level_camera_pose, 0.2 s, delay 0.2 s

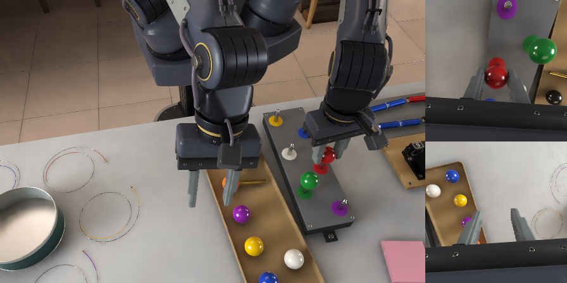R -5 482 256, -11 94 -31, -98 -16 -12, 45. L 228 579 402, 5 100 -3, -96 4 -26, 34. Camera 664, 0 80 60, 100 0 0
R499621314489594469402484488045 L557645351505600497404504474034

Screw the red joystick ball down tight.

R499620314 L557645351506600499417505556000
